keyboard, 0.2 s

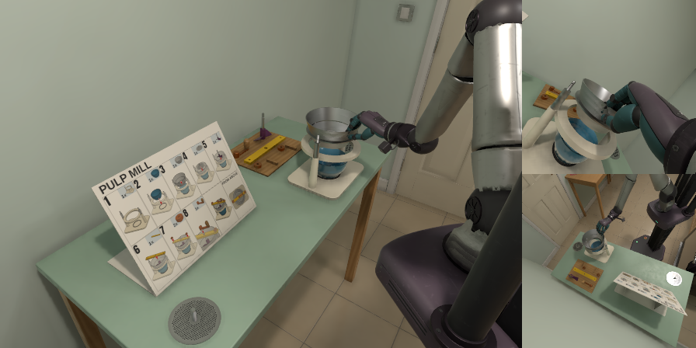R 295 510 999, -41 72 56, -45 -70 56, 0, tips 16 38 124, 25 51 126, 4 50 125, -13 52 121, -27 62 109. Base. Camera 719, 1 56 83, 100 -1 0

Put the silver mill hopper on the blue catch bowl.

-
